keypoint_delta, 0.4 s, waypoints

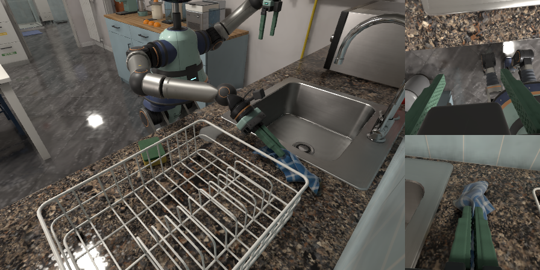R 215 418 471, 65 46 -60, -68 1 -73, 3. L 290 262 1094, -1 100 1, -72 0 -69, 80. Camera 1380, -1 61 80, 100 1 0

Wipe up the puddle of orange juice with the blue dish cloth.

R460431532495502493486503489 L500500500
